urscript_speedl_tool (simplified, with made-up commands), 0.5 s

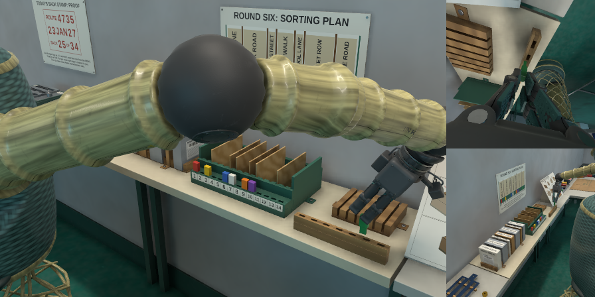R 285 475 752, -39 87 31, -64 -1 -77, 11. Base. Camera 585, -1 40 92, 100 3 0

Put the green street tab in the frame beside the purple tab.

speedl(in_tool([-0.196, -0.020, 0.111, 0.00, 0.00, 0.00]), a=5)
rq_move(255)
set_base([0.000, 0.000, 0.000])
